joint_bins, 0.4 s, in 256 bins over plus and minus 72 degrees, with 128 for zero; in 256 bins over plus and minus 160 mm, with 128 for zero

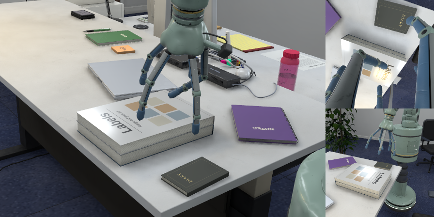R joints 53 10 -5 25 1 11 -55, 324 -416 165, 5 -27 -96, 99 14 1, 134, tips 0 20 176, 93 -30 192, 59 81 192, -59 81 192, -93 -30 192. Torso joints 246. Camera 262 475 547, 10 -90 -41, -99 -13 4

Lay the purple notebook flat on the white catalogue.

146 129 126 131 137 119 151 187 128 128 128 128 128 128 128 128 128 128 128 128 128 128 128 128
